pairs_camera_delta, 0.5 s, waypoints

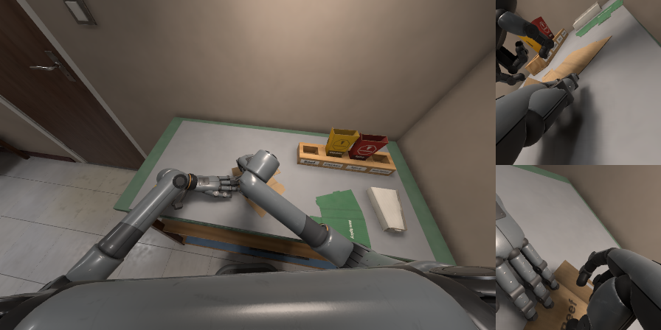R -7 44 666, 1 60 80, -33 -75 57, 28, tips 17 15 108, 27 75 109, 6 43 75, -13 40 67. L -126 130 713, 19 52 83, -95 32 2, 29, tips 58 -103 74, 33 -143 96, 6 -153 101, -22 -145 96. Base. Camera 631, 0 -59 -81

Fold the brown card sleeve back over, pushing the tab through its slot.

R: position x=+83 y=+75 z=-34 rotation rx=+2.6 ry=-16.4 rz=-19.9 grip=+1 thumb thumb_x=+0 thumb_y=+0 thumb_z=+1 index index_x=+0 index_y=+1 index_z=+0 middle middle_x=+0 middle_y=+0 middle_z=+0 ring ring_x=+0 ring_y=+0 ring_z=+0 | L: position x=-2 y=+5 z=+5 rotation rx=-1.5 ry=-2.2 rz=+1.4 grip=-16 thumb thumb_x=+0 thumb_y=+0 thumb_z=+0 index index_x=+0 index_y=+0 index_z=-1 middle middle_x=+0 middle_y=+16 middle_z=+15 ring ring_x=+0 ring_y=+1 ring_z=+1 | base forward=+0 left=+0 turn_left=+0.0
